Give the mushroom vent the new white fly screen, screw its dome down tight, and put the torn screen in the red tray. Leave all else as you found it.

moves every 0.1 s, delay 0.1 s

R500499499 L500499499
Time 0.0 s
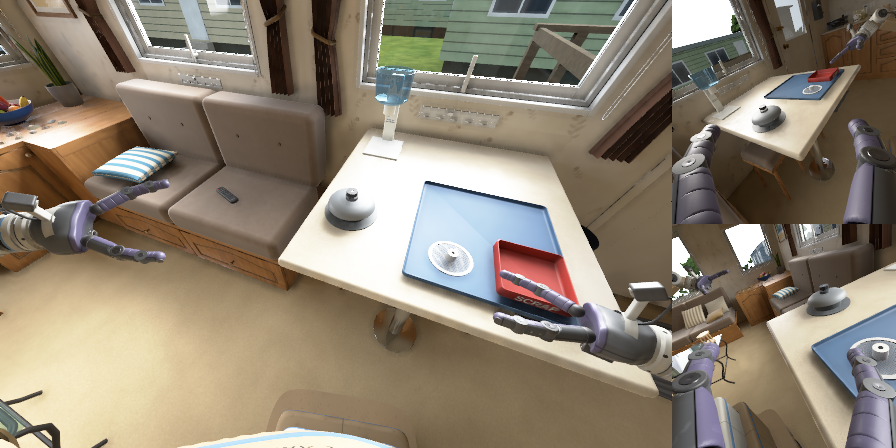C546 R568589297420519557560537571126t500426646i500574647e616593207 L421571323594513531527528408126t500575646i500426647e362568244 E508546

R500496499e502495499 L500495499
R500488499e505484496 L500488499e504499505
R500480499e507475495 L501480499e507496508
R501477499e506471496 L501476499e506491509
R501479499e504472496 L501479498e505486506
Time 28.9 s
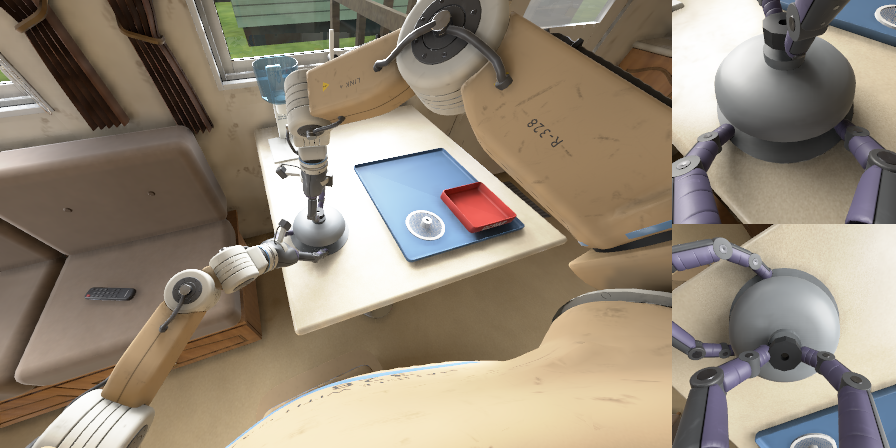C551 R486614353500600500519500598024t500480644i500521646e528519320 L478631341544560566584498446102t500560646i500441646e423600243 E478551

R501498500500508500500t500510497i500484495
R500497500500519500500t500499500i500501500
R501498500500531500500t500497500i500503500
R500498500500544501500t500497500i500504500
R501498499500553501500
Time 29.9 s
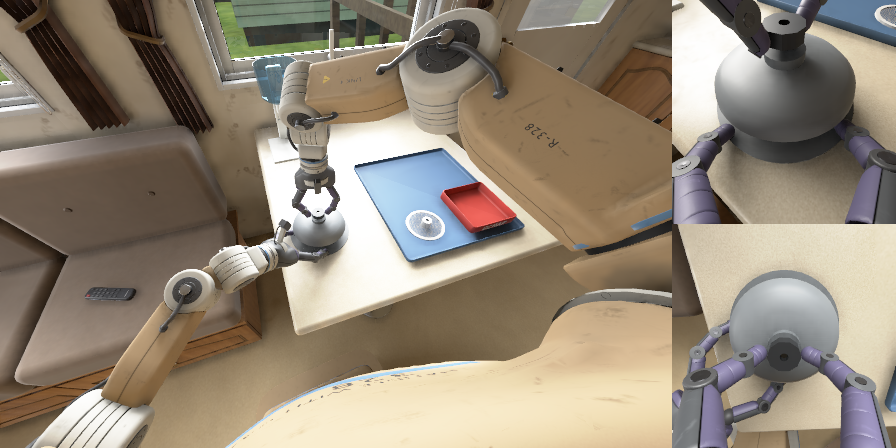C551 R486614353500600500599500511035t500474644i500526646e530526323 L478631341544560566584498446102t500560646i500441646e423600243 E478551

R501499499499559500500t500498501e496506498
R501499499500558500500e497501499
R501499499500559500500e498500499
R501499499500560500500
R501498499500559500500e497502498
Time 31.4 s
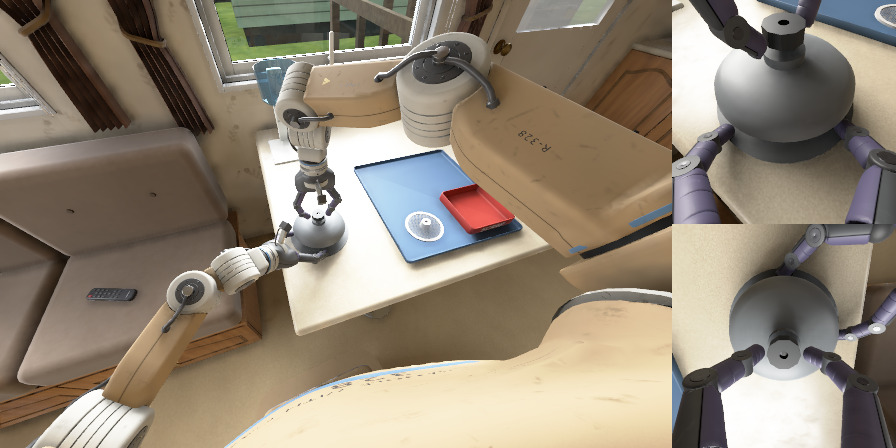C551 R486615353500600500401500489039t500472646i500527646e529530323 L478633341544560566584498446102t500560646i500441646e423601243 E478551

R501497500500559500500e498494499
R501499498500559500500
R501498499500559500500e498503500
R501499499500558500500
R501499499500548500500
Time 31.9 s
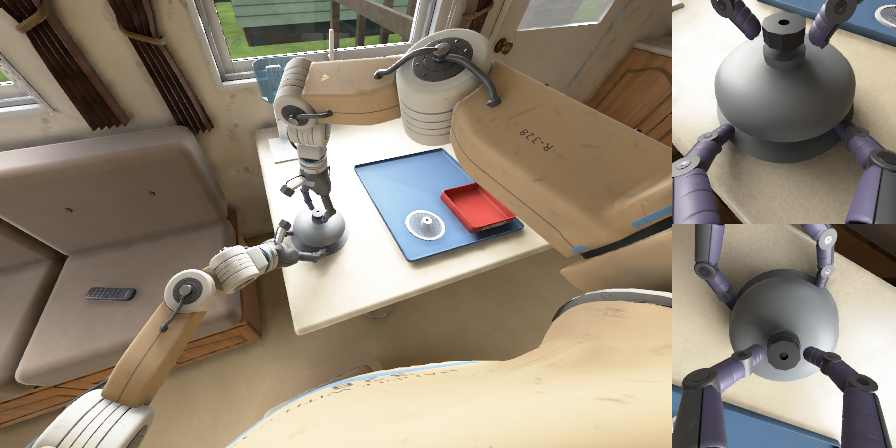C551 R486614353500600500442500581039t500472646i500527646e529528323 L478631341544560566584498446102t500560646i500441646e423600243 E478551

R501499498500537500500
R501499499501520500500
R501499499501508500500
hold
hold
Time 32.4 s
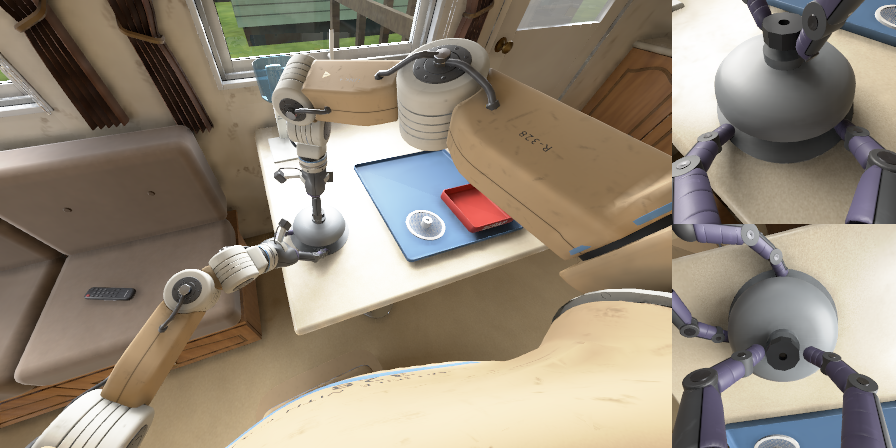C551 R486613353500600500492500600039t500472646i500527646e529530323 L478631341544560566584498446102t500560646i500441646e423600243 E478551

R501499498500498500500t500504500i500496500
R502500498500497500500
R502499499500495501500i500496500
R502499499500491501500i500496500
R501499499500482500500t500499500i500495500
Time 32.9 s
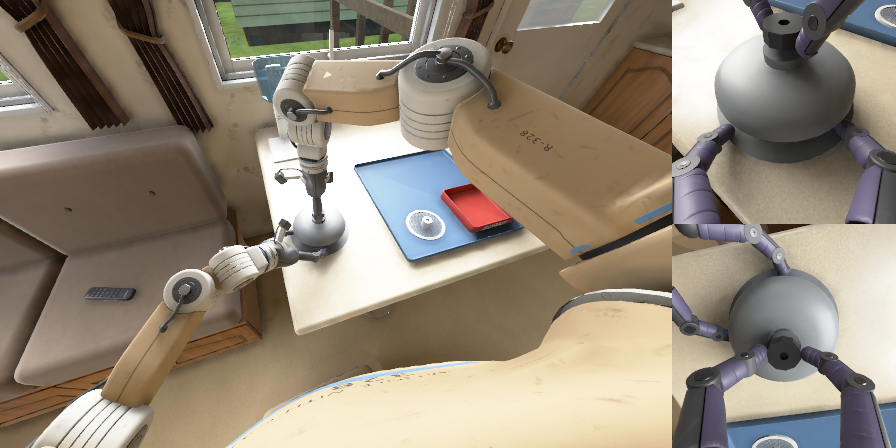C551 R486613353500600500489500599032t500475646i500524646e530530324 L478631341544560566584498446102t500560646i500441646e423600243 E478551

R501499499500471500500t500507498i500489497
R500499499500458500500t500521492i500470487
R501499498500448500500t500533484i500456472e498490497
R501498498500443500500t500535481i500452466
R501498498500442500500t500537478i500449462
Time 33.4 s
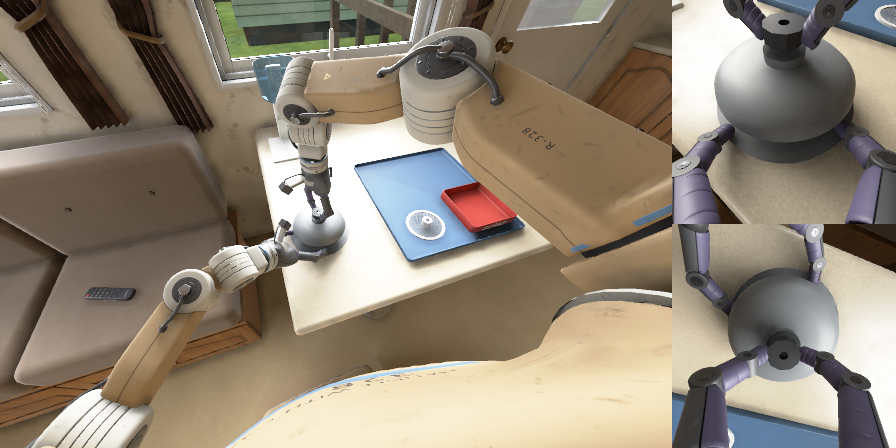C551 R486614353500600500435500576025t500479645i500520646e530528323 L478631341544560566584498446102t500560646i500441646e423600243 E478551

R501498499500441500500
R501498498500440500500t500535479
R501498498500441500500e497495497
R501498498500440500500e497501498
R501497498500441500500e498502499
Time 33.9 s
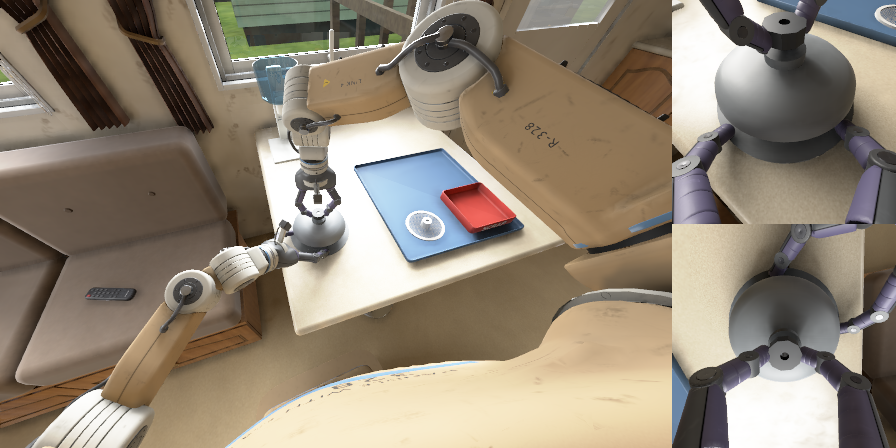C551 R486614353500600500402500481024t500480644i500521646e529523322 L478632341544560566584498446102t500560646i500441646e423600243 E478551

R501498498500441500500e498503500
R502498498501440500500
R502498499501440500500e498501499
R502498499501442499500
R502498499500441499500e497501499
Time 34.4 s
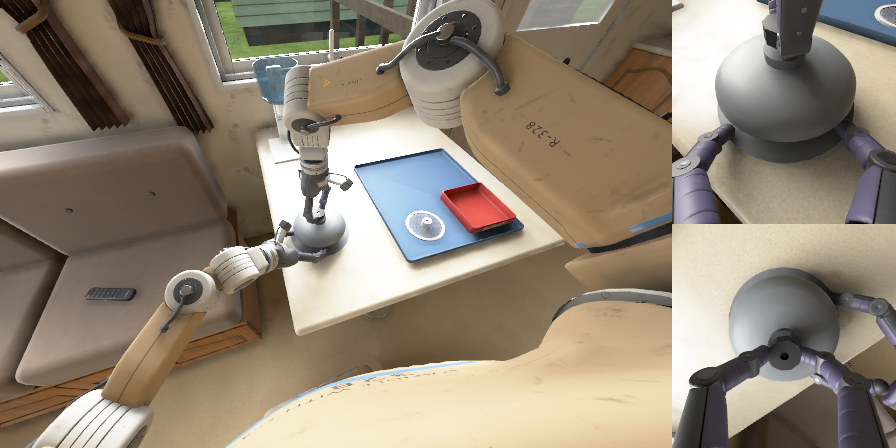C551 R486615353499600500467500406024t500480644i500521646e530523322 L478632341545560566584498446102t500561646i500441646e423600243 E478551

R502497499500442500500e498502499
R502497499500440500500e500503501
R502498500501440500500
R502498500501442500500e499502500
R502497500501441500500e499503500
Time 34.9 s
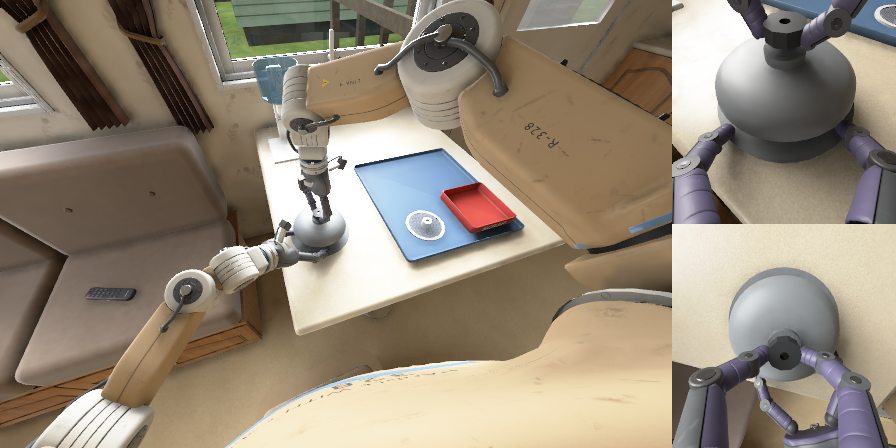C551 R486614352500600500566500425024t500480644i500521646e529523322 L478632341545560566584498445102t500561646i500442646e423600243 E478551

R502497500500440500500e500502501
R502498500500441500500e499501500
R501497501501442500500
R501497501501441501500e499500499
R501497501500441501500
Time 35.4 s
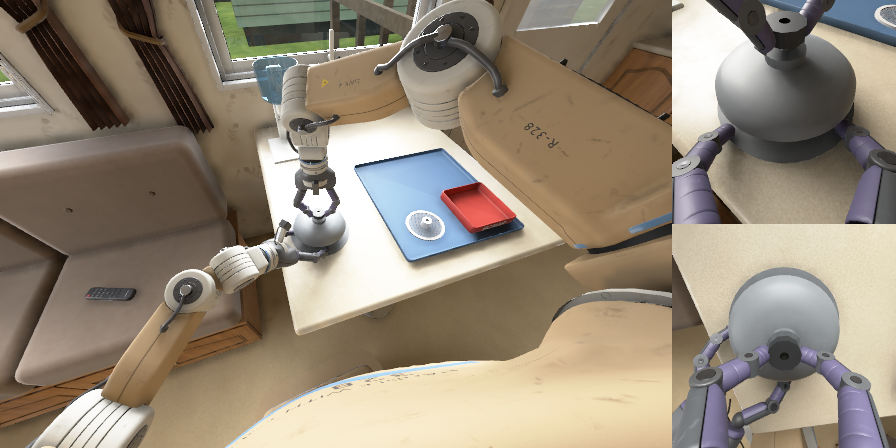C551 R486614352500600500598500519024t500480644i500521646e529523322 L478632341545560566584498446102t500561646i500441646e423600243 E478551

R501498501500440501500e498498498
R500497500501442500500
R500497500501452500500
R500498500500464501500
R500497500500480501500
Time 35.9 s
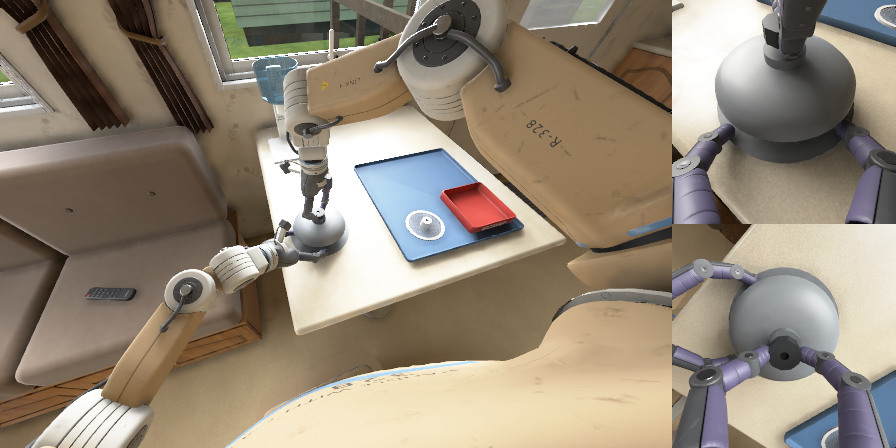C551 R487614353501600500537499593024t500480644i500520646e528520321 L478632341544560566584498446102t500560646i500441646e423600243 E478551

hold
R500498500500499500500
hold
hold
R500497500500503500500t500528486i500458474
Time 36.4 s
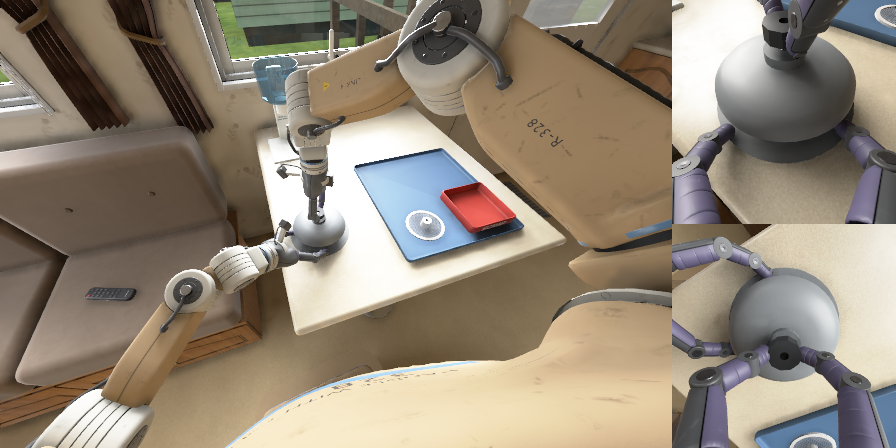C551 R487614353500600500519500598024t500480644i500520646e528519321 L478632341544560566584498446102t500561646i500441646e423600243 E478551

R500497500500508500500t500510496i500483494
R500498500500519500500t500499500i500501500
R500498500500531501500t500497500i500503500
R500498499500545501500t500497500i500504500
R500498499500554500500
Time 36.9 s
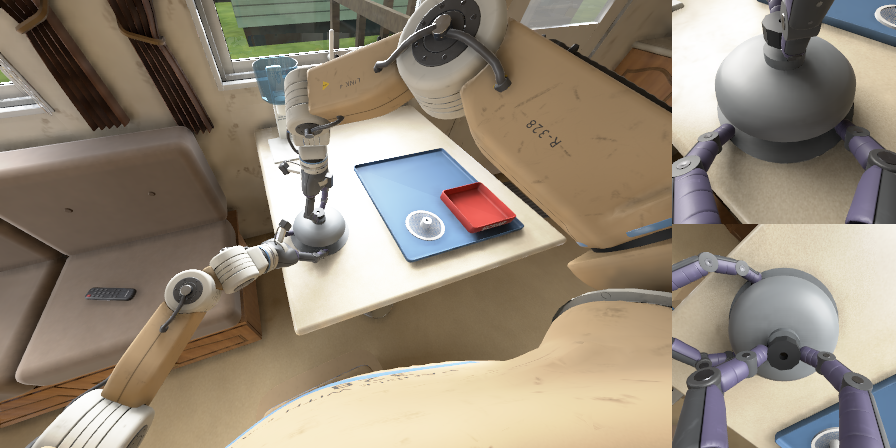C551 R487614353500600500536500593028t500477645i500522646e529520321 L478632341544560566584498446102t500561646i500441646e423600243 E478551

R501499499500558499500
R501499499500559500500i500502500
R501499499500559500500t500499500i500502500
R501499499500559500500t500498501i500502500
R501499498500559500500t500498501
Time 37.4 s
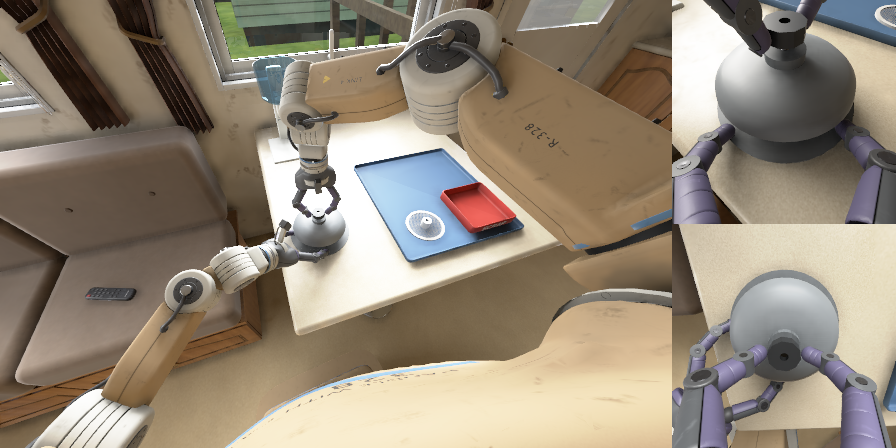C551 R486614353500600500597500523034t500475645i500526646e529526323 L478632341544560566584498446103t500561646i500441646e423600243 E478551

R502500498500559500500t500498501i500501500e499505499
R501499499500558500500e498500500
R500499499500558500500e496500497
R501499499500559500500e498501500
R501498499500559500500e498500500
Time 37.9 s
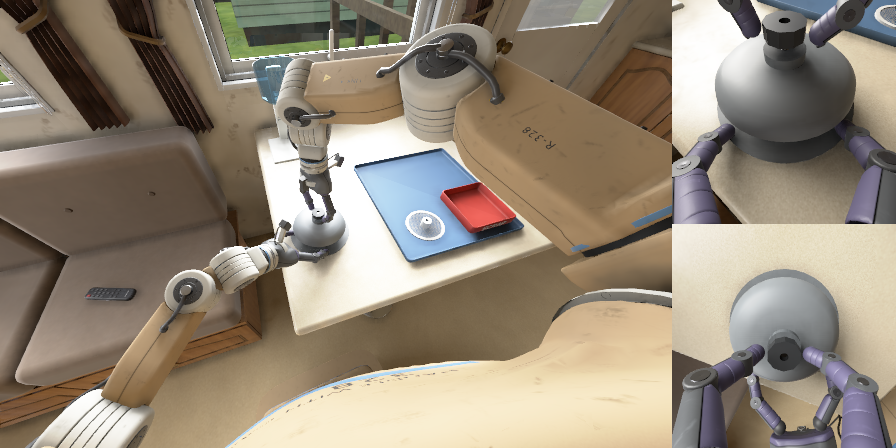C551 R486614353500600500560500420038t500472646i500527646e529528323 L478632341544560566584498446102t500561646i500441646e423600243 E478551

R501499499500559500500t500499500
R501499499500559500500e497502498
R501499498500560500500e498500499
R501498498500560500500e498499499
R501499499500560500500e498501500
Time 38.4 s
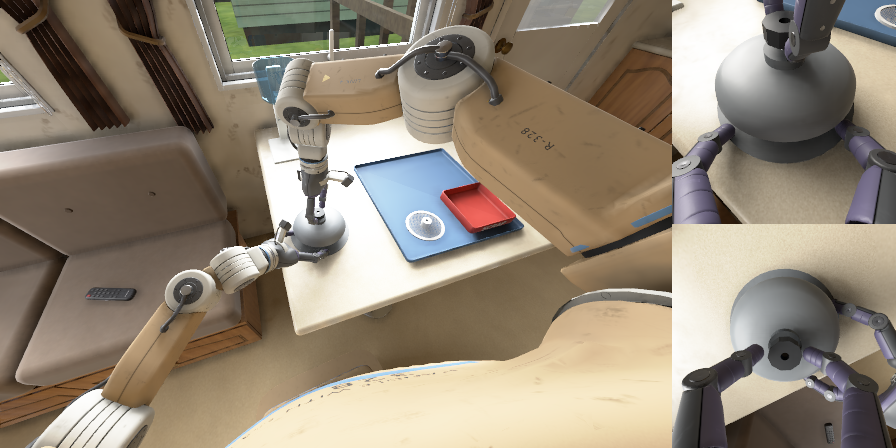C551 R486614353500600500471500404039t500471646i500527646e529528323 L478632341544560566584498446102t500561646i500441646e423600243 E478551

R501499500500559500500e498501500
R501499499500558501500e499501500 Le501499500
R501498499500560501500e500501499
R501499499500560500500e497501500
R501500498500560500500e498501499
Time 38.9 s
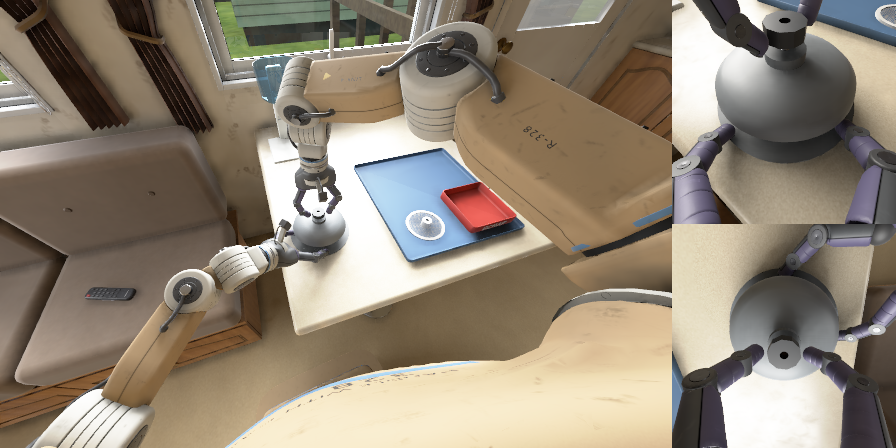C551 R486614353500600500401500488039t500471646i500527646e530528323 L478632341544560566584498446103t500561646i500442646e423600243 E478551

R501499499500559500500
R501497499500559501500e500501501
R502500498500559500500e499501499 Le500500500
R501499499500557500500
R500500499500548500500
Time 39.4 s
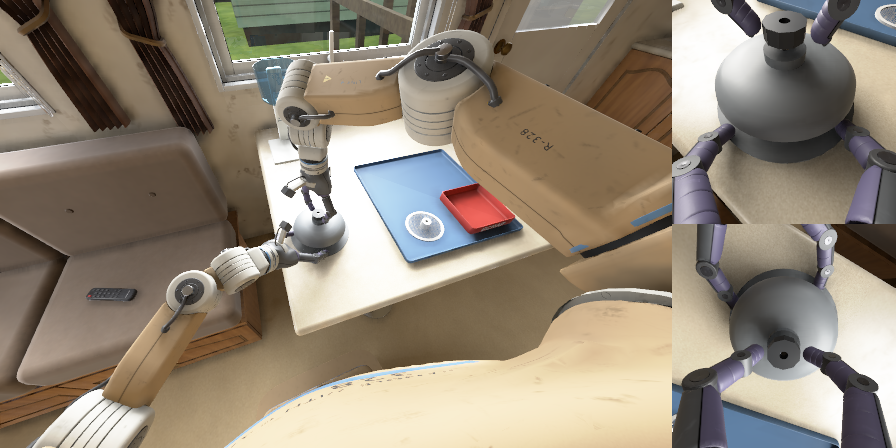C551 R486614353500600500441500581039t500471646i500527646e529529323 L478633341544560566584498446102t500561646i500442646e423601243 E478551

R501498500500537500500
R502499498500520500500
R501499498500508500500
hold
hold
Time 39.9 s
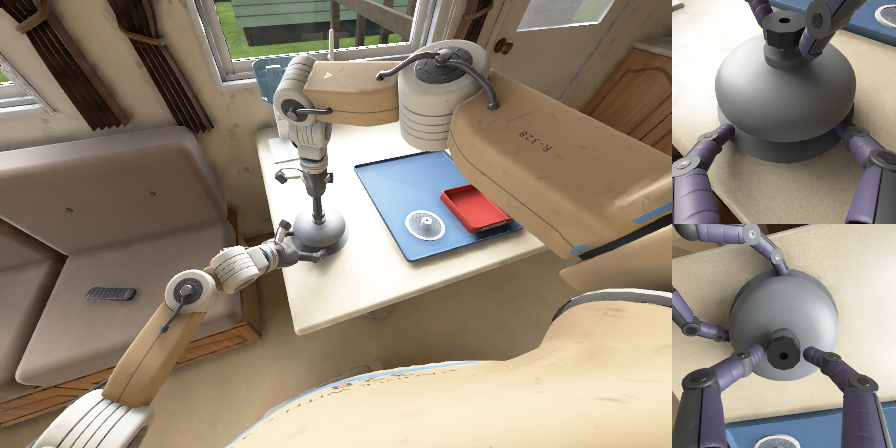C551 R486614353500600500492500600039t500471646i500527646e529531324 L478632341544560566584498446103t500561646i500441646e423600243 E478551

R501499499500499500500t500505500i500495500
R502498499500497500500t500504499i500495499
R502498499500494500500t500517495i500476492
R501499499500491501500t500504501i500496501
R501499499500482501500t500509497i500487496
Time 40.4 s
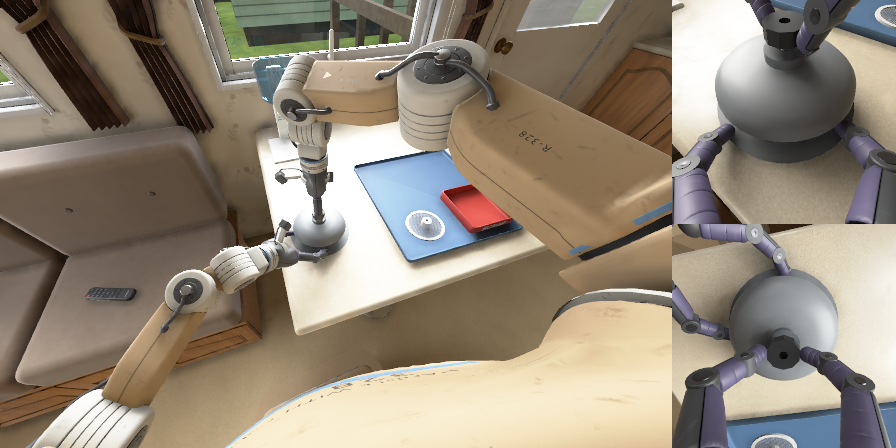C551 R487614353500600500488500599030t500476645i500522645e529531323 L478632341544560567584498446103t500561646i500441646e423600243 E478551

R501499498500472500500t500525489i500465483
R500500498500458500500t500538478i500449464e498491499
R500499498500447500500t500538477i500449462
R501498499500442500500t500538478i500448462
R501498499500440500500
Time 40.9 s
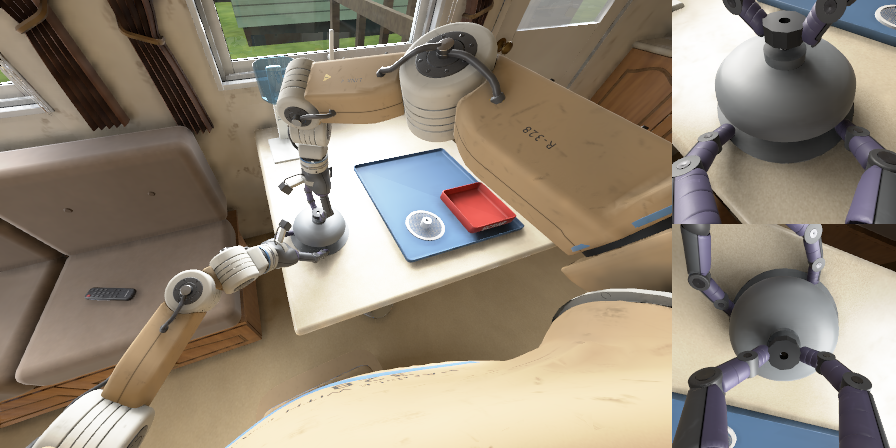C551 R486614353500600500436500576025t500479644i500521645e530527323 L478632341544560566584498446103t500561646i500441646e423601243 E478551

R501498499500441500500
R501498499500440500500
R501498498500441500500e498496498
R501498498500442500500e498500499
R501498499500441500500e498503500
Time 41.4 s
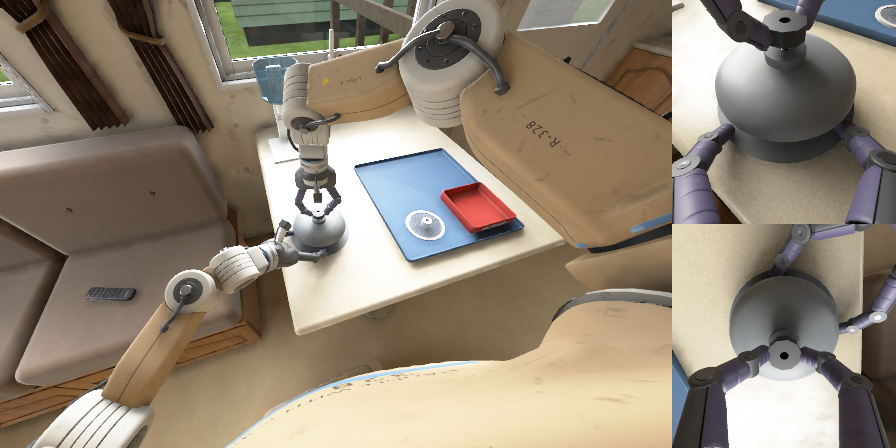C551 R486614353500600500402500481025t500479644i500521645e529523322 L478632341544560567584498446103t500561646i500442646e423601243 E478551

R501498499501441500500e499502500
R502498499501440500500e500501500
R502498499500442500500e498501499
R502498499500440499500e497501499
R502498499501441500500e498502499
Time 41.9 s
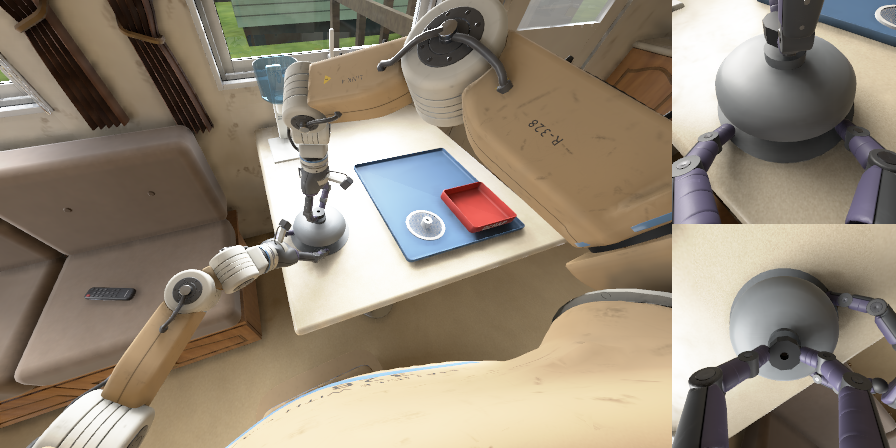C551 R486613353499600500467500406025t500479644i500521645e530523322 L478631341544560567584498446103t500561646i500442646e423600243 E478551

R502498499501441500500
R502498499500440500500e498500499
R502498499500441500500e498501499
R501498499501440500500e499503500
R502498500501441500500
